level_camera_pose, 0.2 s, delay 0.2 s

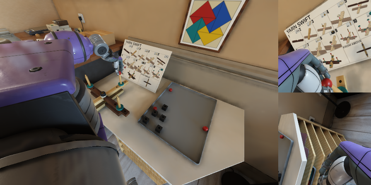R 76 501 -102, -23 15 96, 74 66 8, 4, tips 15 37 125, 21 56 125, 4 56 125, -12 57 122. L -129 345 549, 0 100 0, -33 0 -94, 17, tips 16 -30 125, 24 -62 125, 6 -62 125, -11 -43 56. Base. Head 63 44. Camera 513, 0 70 72, 100 0 0
R519625224477515596574566508004t500500500i500500500m500500500r500500500 L468586387500600500467500406017t500500500i500500500m500500500r500500500 B500500500 E500500

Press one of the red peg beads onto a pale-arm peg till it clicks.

Rt501501499 L468586387500600500467500406016t500501500i500499500m500499500
